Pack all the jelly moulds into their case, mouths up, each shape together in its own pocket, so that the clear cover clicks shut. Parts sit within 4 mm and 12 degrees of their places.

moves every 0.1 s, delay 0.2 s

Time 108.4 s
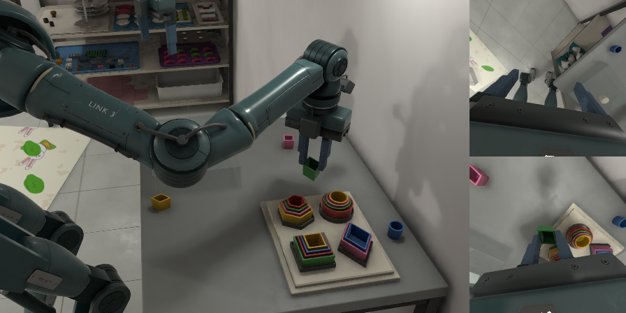C535 R540629432500600500586500450030e481594390 L454605523501600500566500425110e387551556

R519500443500496500500
R519503445500495500500
R516506453500496500500
R513508462499497500500
R509507476499498500500
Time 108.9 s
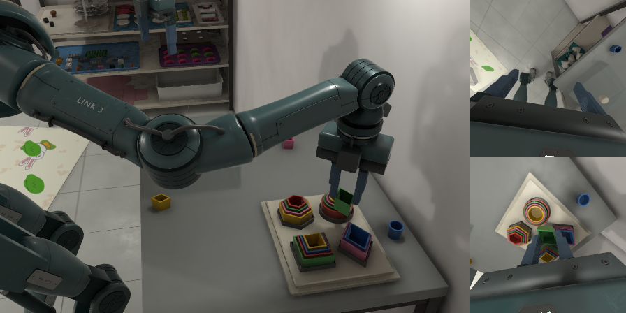C535 R551627402500600501590500457030e480586380 L454605523501600500566500425110e387551556

R505505488
hold
R500501499
hold
hold
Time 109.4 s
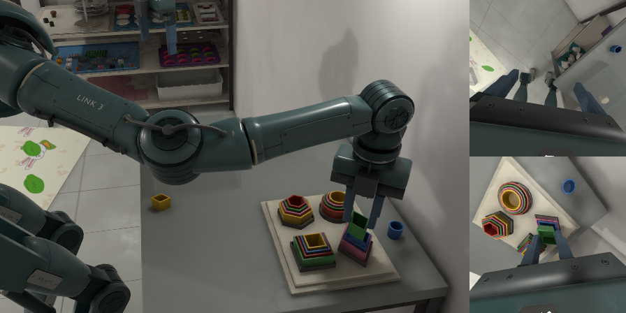C535 R554630393500600500591500459030e481585381 L454605523501600500566500425110e386551556

hold
R501503499500501500500
R501506498500503500500
R501509499
R500511500
R500512500
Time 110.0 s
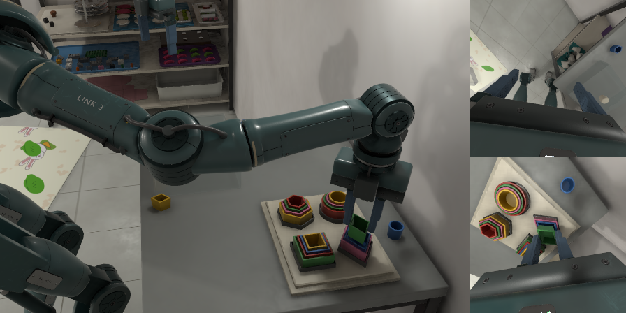C535 R554631393500600500590500457030e481585381 L454605523501600500566500425110e387551556

R500511500
R500509500
R500505500
R500502500
hold
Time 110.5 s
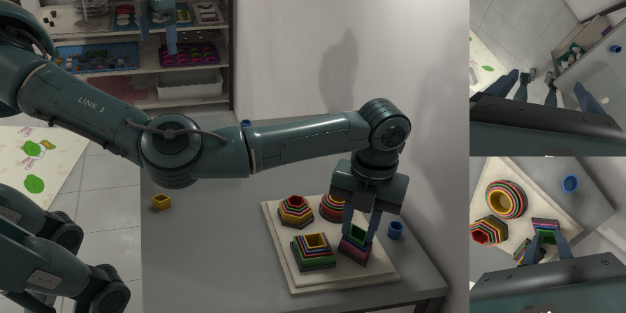C535 R554637393500600500590500456030e480587381 L454605523501600500566500425110e387551556

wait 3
R500501500500500500510
R500501500500500500507
hold
hold
R500498500
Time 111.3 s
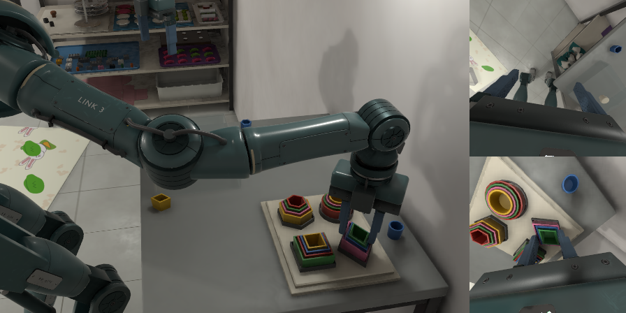C535 R554637393500600500590500456037e480587381 L454605523501600500566500425110e387551556

R500495500
R499490506
R497486515500498500500
R493488529500496500496e499505503
R489494544500493500500
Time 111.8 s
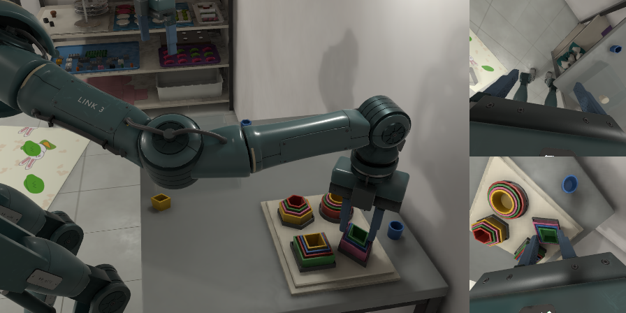C535 R554635393500600500590500456037e480586381 L454605523501600500566500425110e387551556

R486499556500492500500
R485500563500491500500
R484500565501490500500
R483500566501490500500
R483500565500491500500
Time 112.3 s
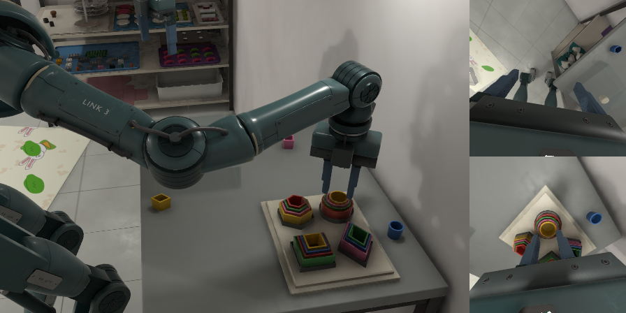C535 R548632418500600500595499468033e481590386 L454605523501600500566500425110e387551556

R483500566500491500500
R483502566500490500500e504508543
R484507564500490500500e501508545
R485512559501491500500
R487516551501493500500
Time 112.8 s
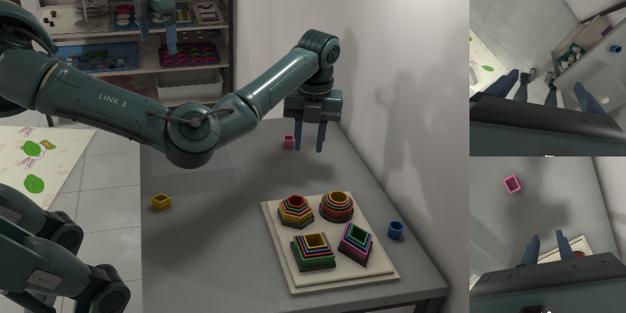C535 R539632453501600500599499486033e484595405 L454605523501600500566500425110e387550556

R491514536500495500500
R494510521500497500500
R497505509
R499502502501499500500
hold
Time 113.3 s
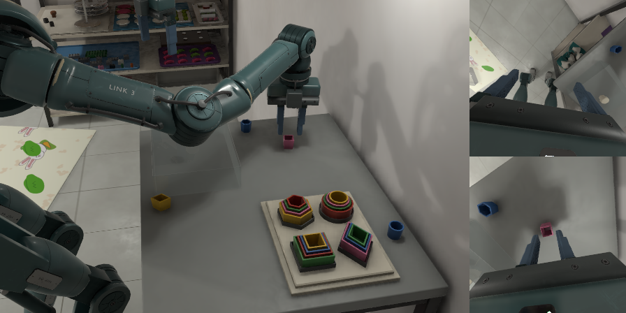C535 R533639476500600500600500497033e483597422 L454605523501600500566500425110e387550556

R501500500500500500500
hold
hold
hold
R501504499
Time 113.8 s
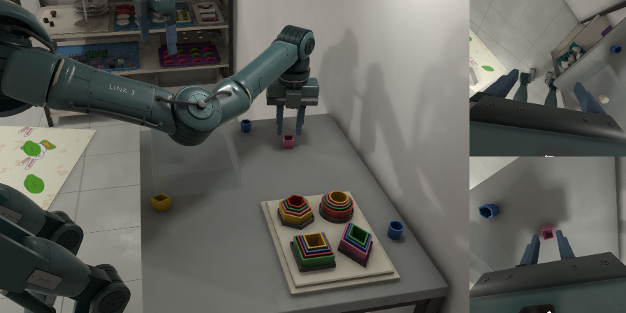C535 R533640477500600500600500498033e483597422 L454605523501600500566500425110e387550556

R501508499500501500500
R501509500
R500507500500500500496
R500505500500500500500
R500503500500500500496
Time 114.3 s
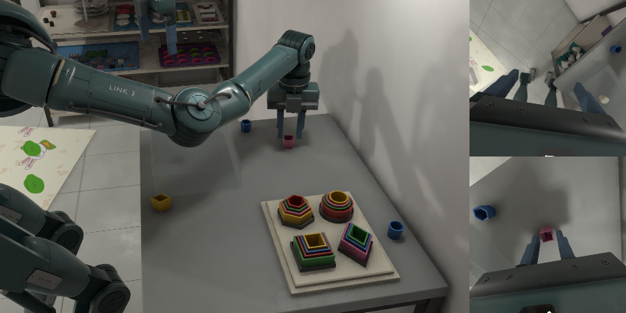C535 R533642477500600500600500497033e483597422 L454605523501600500566500425110e387550556

hold
R500500500500500500496
R500500500
R500500500500500500496
hold
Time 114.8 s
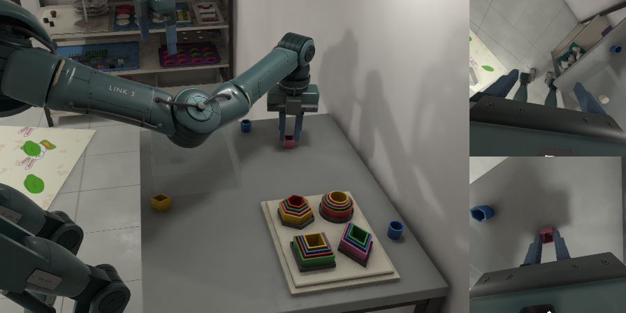C535 R533643477500600500600500497023e483598422 L454605523501600500566500425110e387550556

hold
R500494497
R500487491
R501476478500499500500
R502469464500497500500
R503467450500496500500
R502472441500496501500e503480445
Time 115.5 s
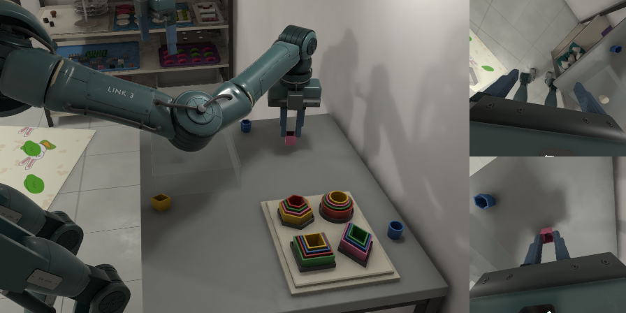C535 R533636471501600500600499499023e484597418 L454605523501600500566500425110e387550556

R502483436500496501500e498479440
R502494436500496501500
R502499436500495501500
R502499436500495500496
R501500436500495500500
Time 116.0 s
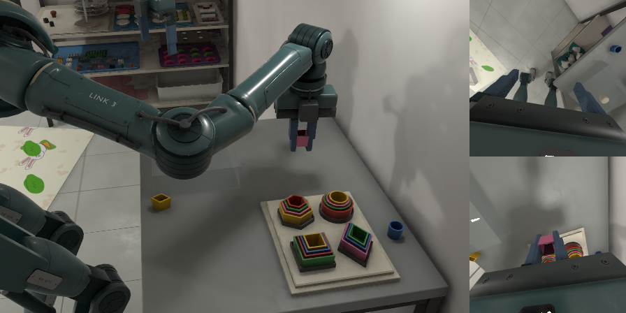C535 R534627439500600500600500507021e483589390 L454605523501600500566500425110e387551556

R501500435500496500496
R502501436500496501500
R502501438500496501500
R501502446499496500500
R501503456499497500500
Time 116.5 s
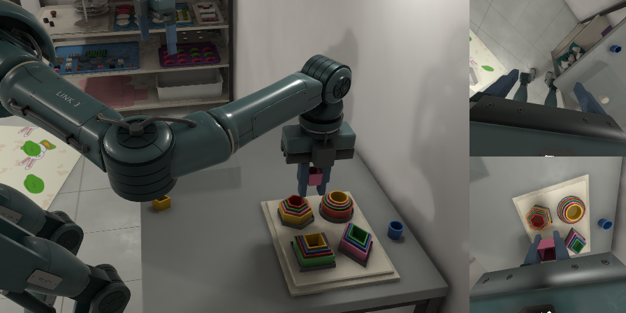C535 R535627404500600501599500515023e473578366 L454605523501600500566500425110e387551556

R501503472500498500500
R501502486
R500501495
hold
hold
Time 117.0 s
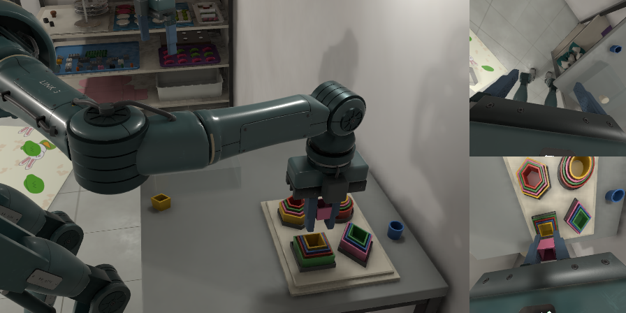C535 R535628388500600501598500519023e467569358 L454605523501600500566500425110e386551556

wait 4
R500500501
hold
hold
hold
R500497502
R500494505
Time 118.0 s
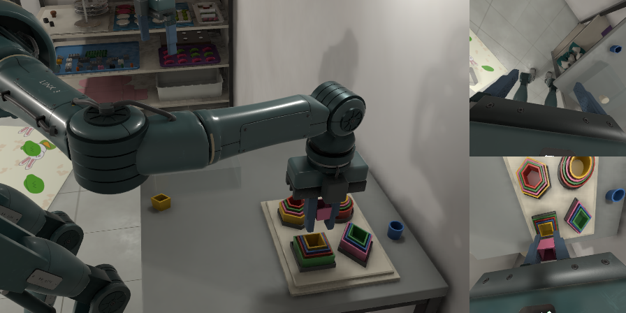C535 R535628388500600501598500519023e467569358 L454605523501600500566500425110e387551556

R500492515
R499492527
R499496542
R499499553
R499500560
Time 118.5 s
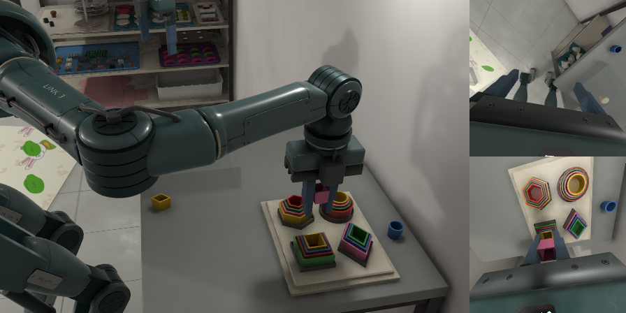C535 R535625396500600500598500519023e469572360 L454605523501600500566500425110e387551556

R498500562
R498500563
R499500561
R499501562
R498501561
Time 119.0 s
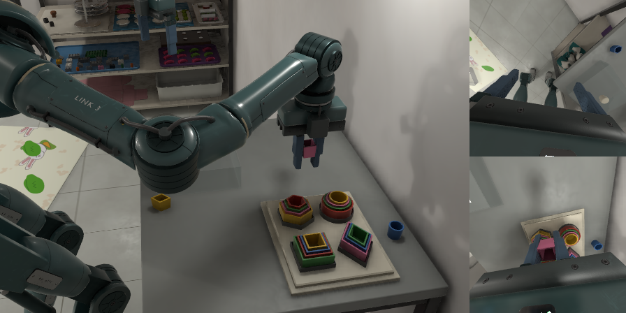C535 R534625429500600500598500519023e479585377 L454605523501600500566500425110e387551556

R498503562e512502548
R498508562
R498516559
R498524554
R499526540
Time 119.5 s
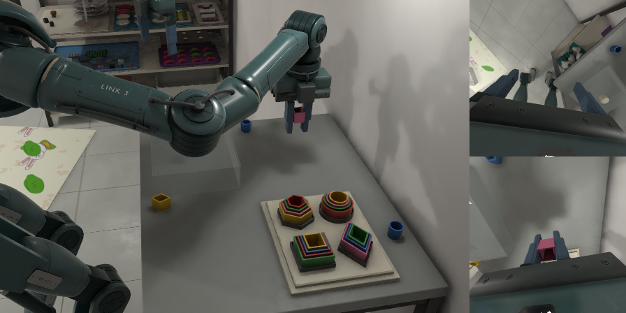C535 R534627462500600500598500519023e486589404 L454605523501600500566500425110e387551556

R499524526500500499500
R500517513
R500510504
R500505500
hold
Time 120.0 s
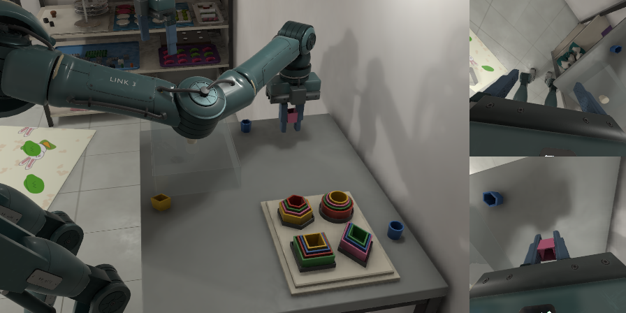C535 R533638478501600500598499519023e485592421 L454605523501600500566500425110e387551556

hold
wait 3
R500503500
R500506500
R500507500
R500506500
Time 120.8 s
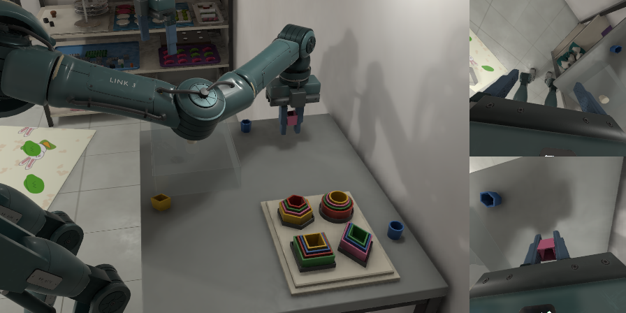C535 R533640478500600500598500519023e485593421 L454605523501600500566500425110e387551556

hold
R500502500
hold
hold
hold
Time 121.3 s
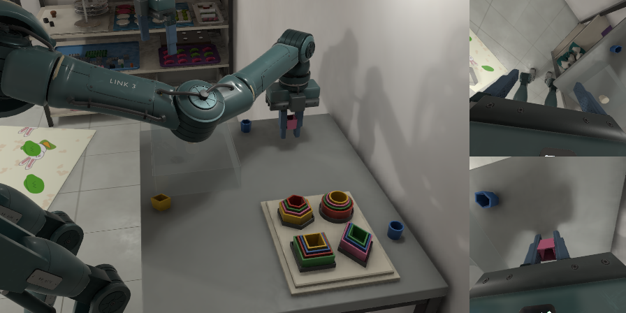C535 R533642478500600500598500519023e485593421 L454605523501600500566500425110e387551556

hold
hold
R500499500500500500513
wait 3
R500499500
R500497499
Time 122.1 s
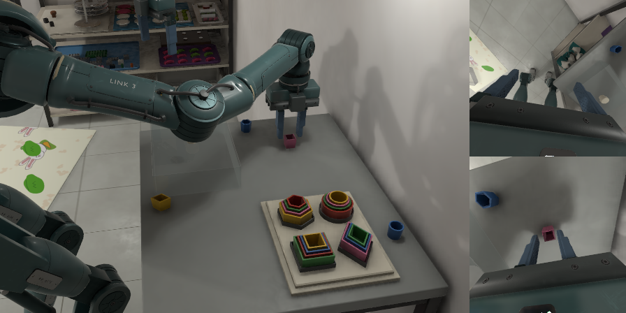C535 R533642478500600500598500519036e485593421 L454605523501600500566500425110e387551556

R500495499500500500496
R500495499
R500496499
hold
hold
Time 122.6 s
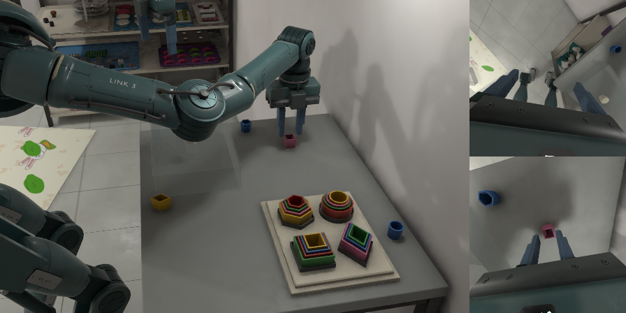C535 R533640477501600500598500519032e485593420 L454605523501600500566500425110e387551556

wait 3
R501504502
R502507504500501500500
R502508503
R501507501500501500496
R500505500
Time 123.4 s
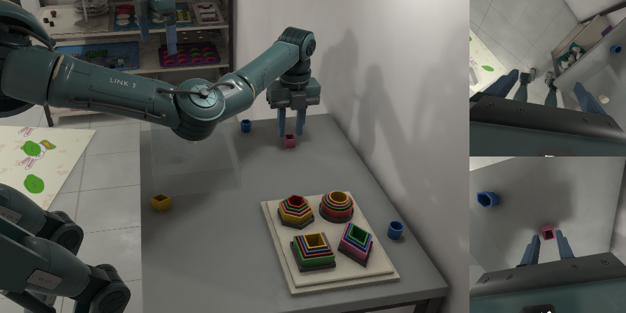C535 R534641478500600500598500519032e485593421 L454605523501600500566500425110e387551556

R500503500500500500496
hold
R500501500500500500496
R500500500
hold
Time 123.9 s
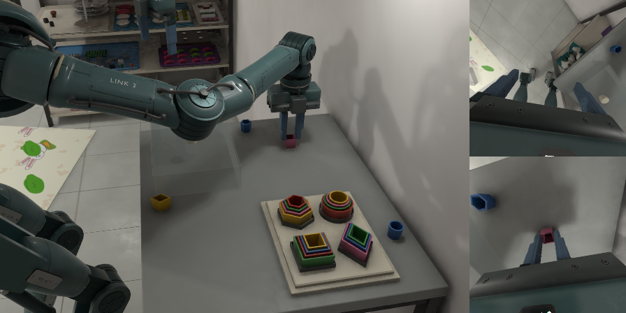C535 R534643478500600500598500518024e484594422 L454605523501600500566500425110e387551556

R500499499500500500506
R500494497
R500487492
R501476479
R501468464
R501468449
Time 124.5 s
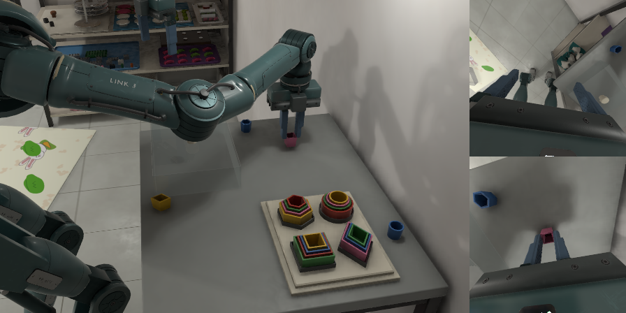C535 R534641477500600500598500518023e485593420 L454605523501600500566500425110e387551556

R501473441
R501484437e493495448
R500494435
R500500435
R501500435
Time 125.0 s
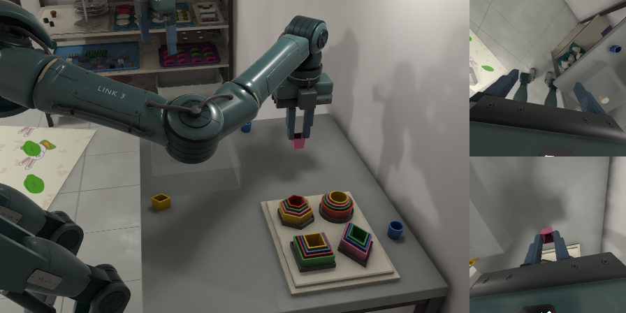C535 R534627450501600500598499518023e485589396 L454605523501600500566500425110e387551556

R501500436
R501500437
R500500437
R500501438
R501502446
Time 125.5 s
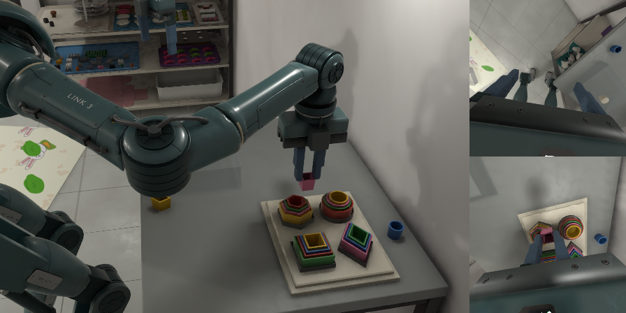C535 R534627415500600500598500518023e475581370 L454605523501600500566500425110e386551556

R500503456
R500503472500499500500
R500502486
R500501495
hold
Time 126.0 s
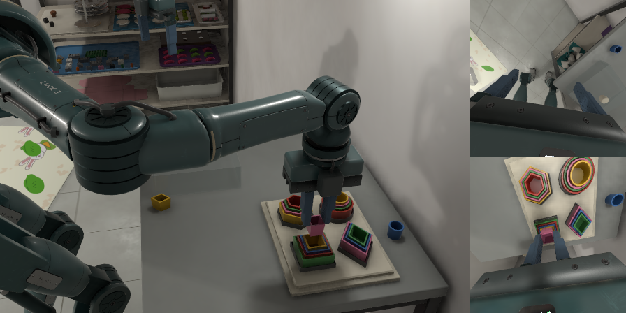C535 R534628391500600500598500518023e467569358 L454605523501600500566500425110e386551556

R500500500
hold
hold
R500503500
R500507499
R500510499
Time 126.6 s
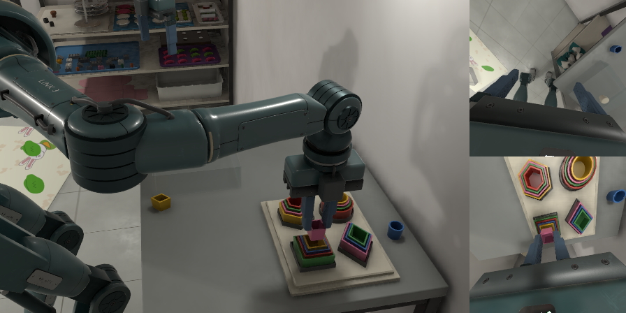C535 R534628389500600500598500518023e466568357 L454605523501600500566500425110e387551556

R500511499
R500511500
R500511500
R500509500
R500506499
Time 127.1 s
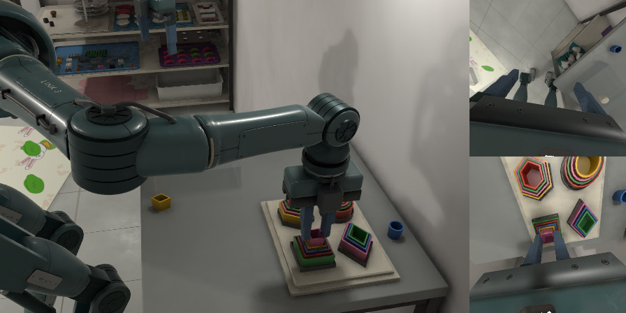C535 R534634388500600500598500518023e467569357 L454605523501600500566500425110e387551556

hold
R500500500
hold
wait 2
R500500500500500500510
R500500500500500500507
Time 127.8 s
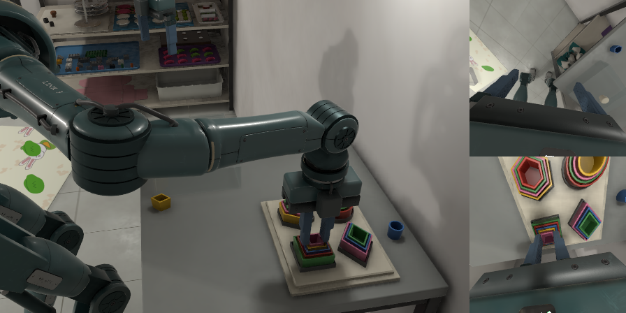C535 R534636388500600500598500518023e467570358 L454605523501600500566500425110e387551556

hold
hold
R500498500
R500495501
R499491506500501500500
R497489514500503500500
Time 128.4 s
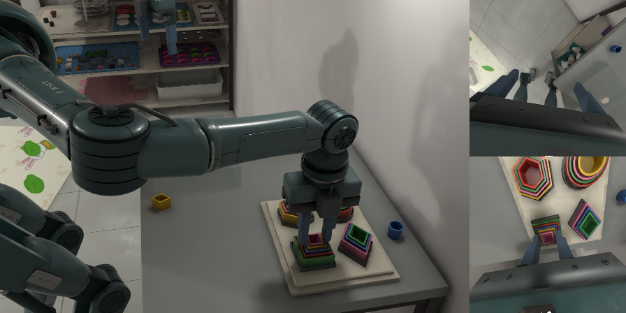C535 R534635388500600500598500518030e467570358 L454605523501600500566500425110e387551556

R493491527500505500503
R490495543500507500500
R487499554500508500500
R486500560500509500500
R485500562500510500500
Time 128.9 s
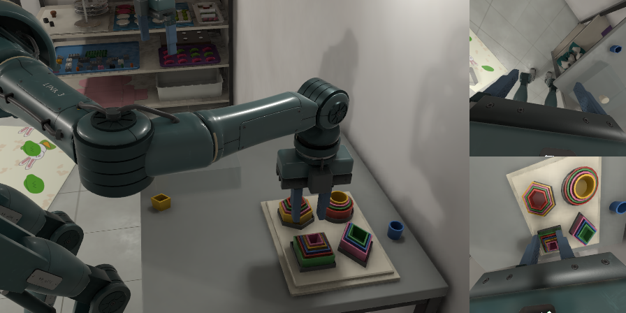C535 R531631400500600500599500511033e468572359 L454605523501600500566500425110e387551556

R485500563500510500500
R485501562500510500500
R485501563501510500500
R484500563500510500500
R484500562500509500500
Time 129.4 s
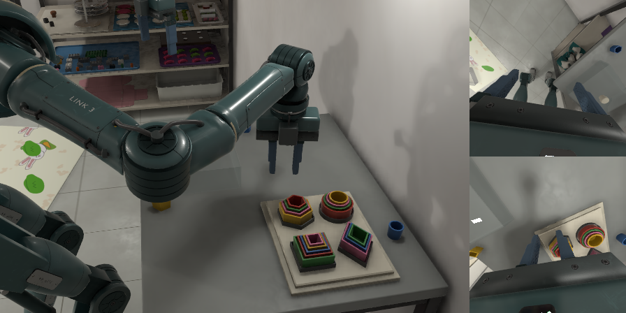C535 R524631432500600500600500494033e477586375 L454605523501600500566500425110e387551556

R485501562500509500500e511510548
R485502562500510500500e510503548
R485505562501510500500e506504549
R485510562501509500500e501507552
R486515556500508500500
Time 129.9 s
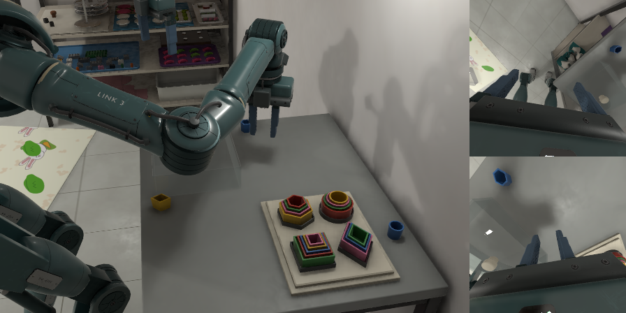C535 R515631466500600499597500476033e484593400 L454605523501600500566500425110e387550556

R487517548500507499500
R491514534500506499500
R495509519
R498504508501501500500
hold
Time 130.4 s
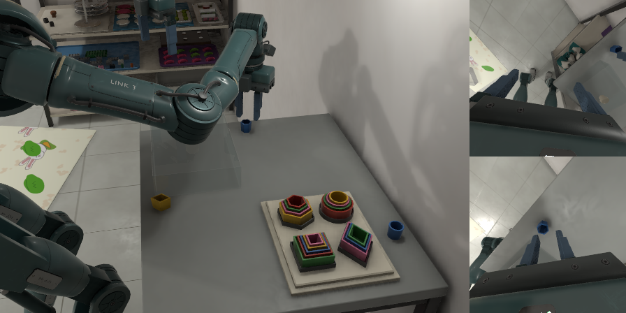C535 R509638493500600499593500462033e483596424 L454605523501600500566500425110e387550556

hold
hold
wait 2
R499505500
R499509500
R499510499
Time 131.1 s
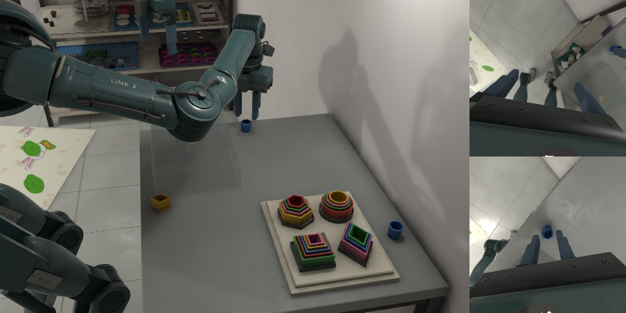C535 R508639495500600500592500461033e482597426 L454605523501600500566500425110e387550556

R500508499500500500496
R500505500
R500503500500500500496
hold
R500500500500500500496
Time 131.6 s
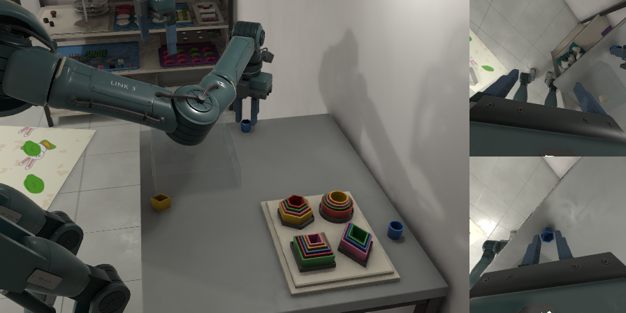C535 R508643495500600500592500461029e482598425 L454605523501600500566500425110e387550556

hold
R500499500500500500496
hold
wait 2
R501494498500501500500
R503487492500502500500
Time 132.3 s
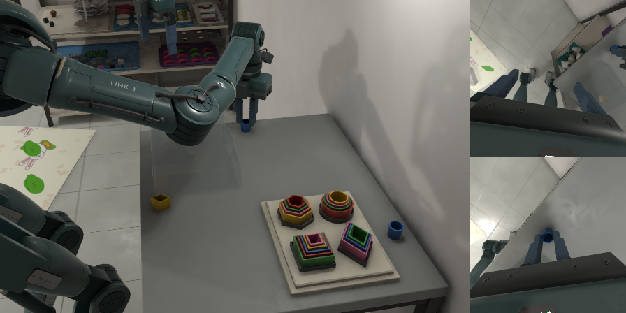C535 R508644495500600500592500461023e482598425 L454605523501600500566500425110e387550556

R506476480500504500500
R509469467500505500500e509486470
R513467454500507500500e510480458
R515472446500509500500e508476450
R516484442500510500500e502480448
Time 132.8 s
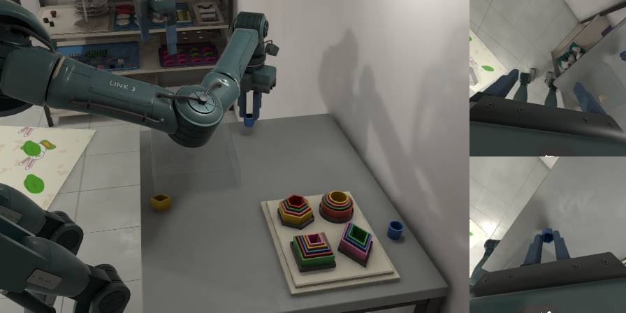C535 R510634487500600500590500457023e484595418 L454605523501600500566500425110e387550556

R516494441499510501500
R516499441499510501500
R516501440500510500500
R516500441500509500500
R515500442500509500500
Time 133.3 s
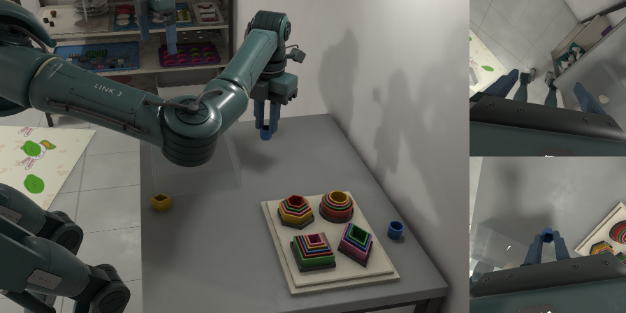C535 R518627456500600500581500441023e484586391 L454605523501600500566500425110e387550556

R516501442499510500500
R515502443499509500500
R513502450500508500500
R511503460500506500500
R507503475499504500500
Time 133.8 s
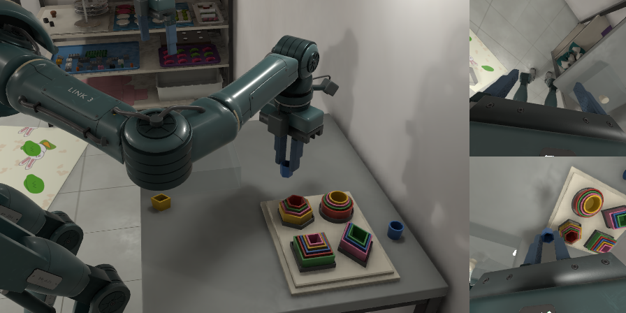C535 R526627428500600500570500429023e476579370 L454605523501600500566500425110e386550556

R503502487
R501501496500501500500
hold
R500500500
hold
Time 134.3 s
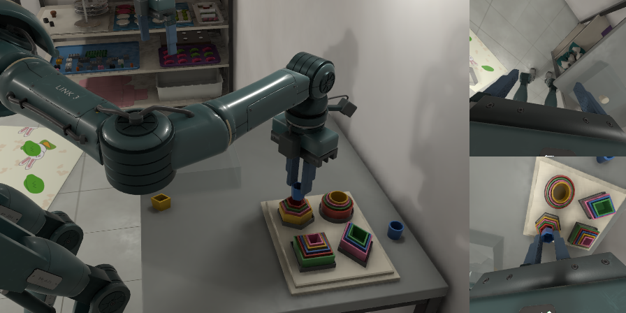C535 R530628413500600500564500423023e473575365 L454605523501600500566500425110e386550556

hold
R499503500
R499507500
R499510500
R499512500
R500512500
R500510500
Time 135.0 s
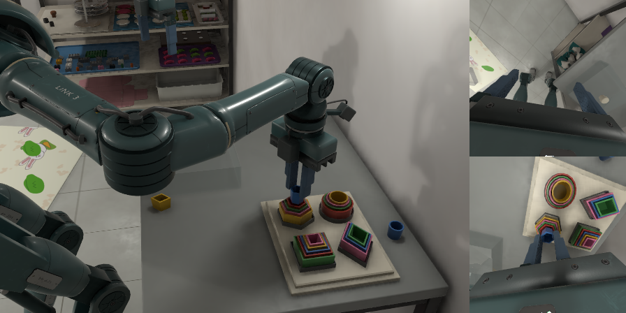C535 R529631413500600500564500423023e472575365 L454605523501600500566500425110e387550556

R500508500
R500506500
hold
hold
hold
